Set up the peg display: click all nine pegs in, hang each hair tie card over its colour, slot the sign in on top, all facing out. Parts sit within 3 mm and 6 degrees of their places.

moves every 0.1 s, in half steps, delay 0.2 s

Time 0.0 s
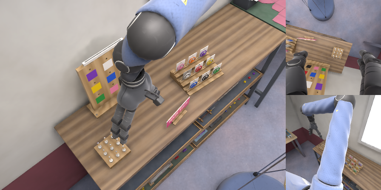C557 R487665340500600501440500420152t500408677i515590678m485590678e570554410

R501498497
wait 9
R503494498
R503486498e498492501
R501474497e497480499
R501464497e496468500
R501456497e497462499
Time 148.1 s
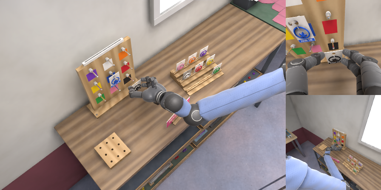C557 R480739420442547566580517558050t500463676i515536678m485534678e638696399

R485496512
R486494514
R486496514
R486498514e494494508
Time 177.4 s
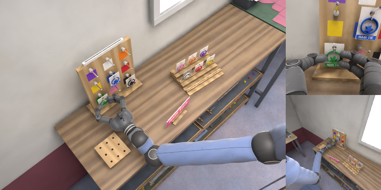C557 R439746402433500574574500567034t500470658i515526660m485527660e603718334

hold
hold
R501498496
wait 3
Rt500501500i500499499m500499499
Rt500501500i500499500m500499500
Rt500498500i500502500m500502500
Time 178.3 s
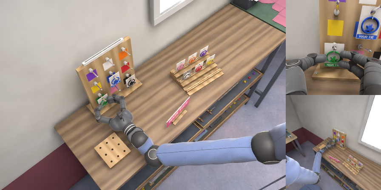C557 R439746401433500574574500567034t500470658i515526660m485527660e603718333

Rt500497500i500503500m500503500
Rt500496500i500504500m500504500
Rt500498500i500504500m500503500
Rm500502500
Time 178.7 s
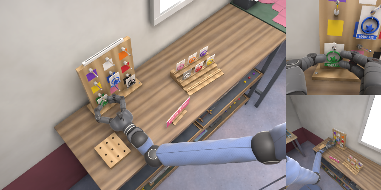C557 R439746401433500574574500567038t500468659i515528660m485529660e603718333

hold
hold
hold
R504496493e501500506
R513496485e509502501
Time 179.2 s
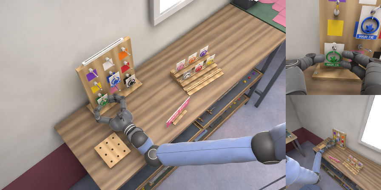C557 R439746401433500574574500567042t500467658i515532660m485531660e603718333

R523498472e520506492
R534498460e531508482
R541494453e538510480
R542486451e541510479
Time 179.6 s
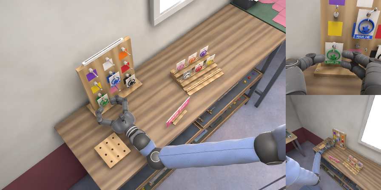C557 R444746396433500574574500567042t500467658i515532660m485531660e608719332

R536486457e536508483
R525488471
R514492483
hold
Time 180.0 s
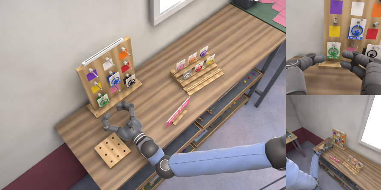C557 R451744388433500574574500567042t500467658i515532660m485531660e616721328

hold
R499498497
hold
hold
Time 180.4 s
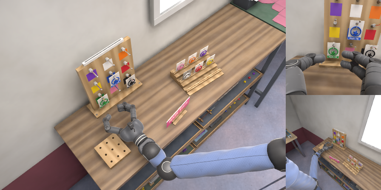C557 R452744388433500574574500567042t500467658i515532660m485531660e616721328

hold
Rt500494507i500507506m500507507
Rt500478516i500525516m500525517
Rt500455519i500545518m500545518
Rt500456512i500548510m500549510
Rt500466501m500532501
Rt500483497i500515498m500515498
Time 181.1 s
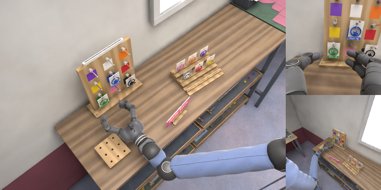C557 R452744388433500574574500567112t500433679i515568679m485567679e616721328

Rm500504499
hold
Rt500504500i500496500m500496500
R506496499t500512500i500488500m500488500
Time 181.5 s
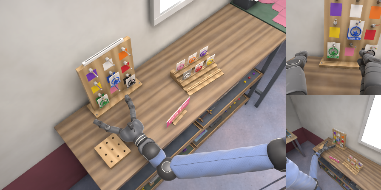C557 R452744388433500574574500567152t500408677i515590678m485591678e616721328

R512496501t500512500i500488500m500489500
R521496505497502501500t500510499i500489499m500490499
R530494508496502499500t500507500i500489500m500489500
R541492511492502497500t500506500i500489500m500489500
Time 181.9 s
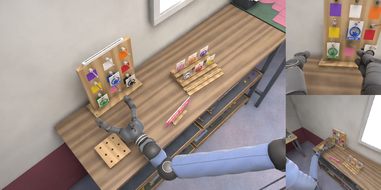C557 R453743388433500574574501567136t500420677i515578678m485579679e618721328

R552490513491504496500t500506500i500488500m500488500
R560488514488506497500t500506500i500488500m500489500e551504503
R567488519485506497500t500507500i500488500m500489500e556502506
R569488522484506494500t500508500i500488500m500488500e559500506
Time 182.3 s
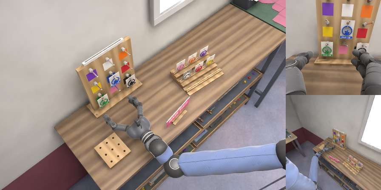C557 R463743391435507575576503565113t500428677i515564678m485565678e628722328

R571488524486506496500t500509500i500488500m500488500e558500503
R571490526488506497500t500509500i500488500m500488500e559498506
R571488526488506497500t500509500i500489500m500488500e558496507
R570488528489506495500t500509500i500495500m500495500
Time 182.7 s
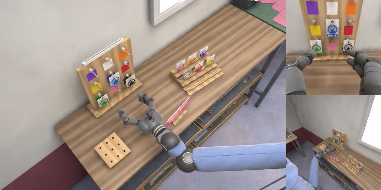C557 R478741396438517577578508562089t500438677i515549678m485550678e641722329

R570490528491504496500t500509500i500496500m500495500
R570490528489504498500t500511500
R572488529489504498500t500500499i500499500m500499500e561490517
R569490530492504497500t500503499i500496499m500496499e559488520
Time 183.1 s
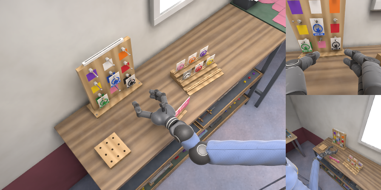C557 R493739403441525577581511558070t500449677i515542678m485542678e654721331

R569492530492504497500t500504500i500499500m500499500e559486520
R569490530492504497500e559484520
R571490531492504497500t500505500e560482521
R570490532492504497500t500502500i500498500m500498500e559480523
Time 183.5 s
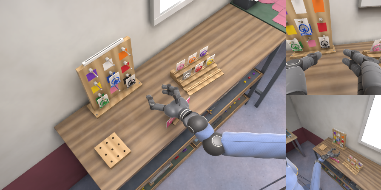C557 R507738409443532576582513555062t500455676i515539678m485540678e667718335

R570490532492504497500t500502500i500501500m500500499e561478524
R568490531491504499500i500501500m500501500e561474527
R569492534492504497500i500501500m500501500e563472528
R567492533492504497500e564470531
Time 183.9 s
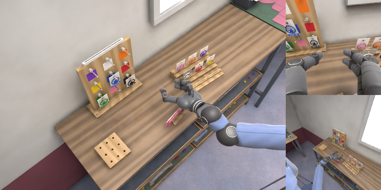C557 R522737416446538575584515552059t500458677i515540678m485539678e680713340

R567494533494504498500
R561492531494502498500
R556494531494502498500
R547494527496502499500
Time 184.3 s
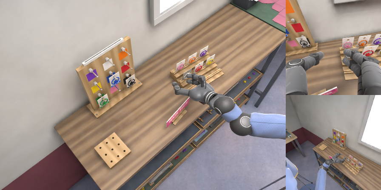C557 R537736424449543574585517549059t500458677i515540678m485540678e693707346

R540496522497502498500e542470531
R531496518
R522498515498500499500
R513502509
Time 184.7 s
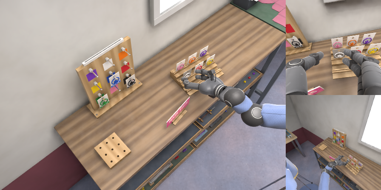C557 R546736430450546573586517548059t500458677i515540678m485540678e701701351

R508500506
R503500502
hold
hold
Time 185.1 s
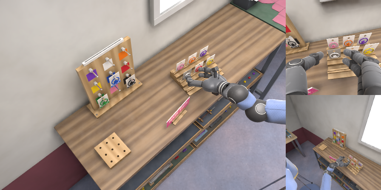C557 R549736432450546573586517548059t500458677i515540678m485540678e703699353

hold
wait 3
R495508504
R491522510
R484530520498500499500
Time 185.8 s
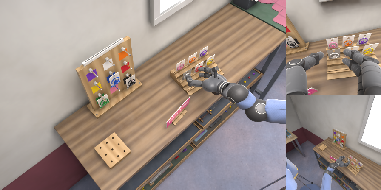C557 R549737432450546573586517548059t500458677i515540678m485540678e703700353

R479528527e477504523
R478520529e479504524
R483512522e484502520
R488502514e491500513
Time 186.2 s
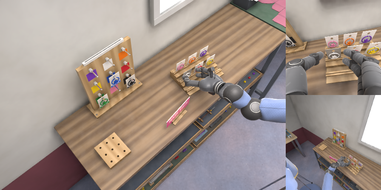C557 R545743438450547573586517548059t500458677i515540678m485540678e698701356

R494498506e496498509
Re500498507
hold
R501496498
